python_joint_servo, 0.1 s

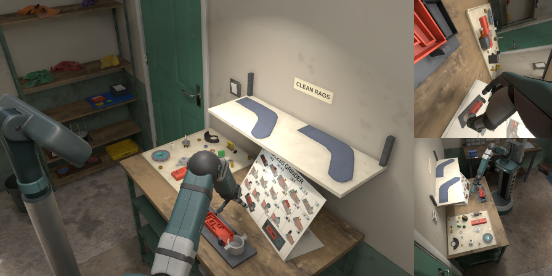R joints -3 50 96 -15 -50, 728 24 78, 38 -44 -81, 75 66 -1, 41, tips 15 9 125, 15 85 125, 6 44 75. Torso joints 697. Base. Camera -381 -330 1139, 77 36 -54, 41 -91 -2
arm.servo_j([-0.060, 0.872, 1.677, -0.269, -0.880])
arm.gripper.move(0.041)
arm.move_thumb(0.015, 0.009, 0.125)
arm.move_index(0.015, 0.085, 0.125)
arm.move_middle(0.006, 0.044, 0.075)
torso.move(0.697)
base.move(0.000, 0.000, 0.000)

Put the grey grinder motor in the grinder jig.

arm.servo_j([-0.137, 0.928, 1.561, -0.215, -0.873])
arm.move_index(0.015, 0.086, 0.125)
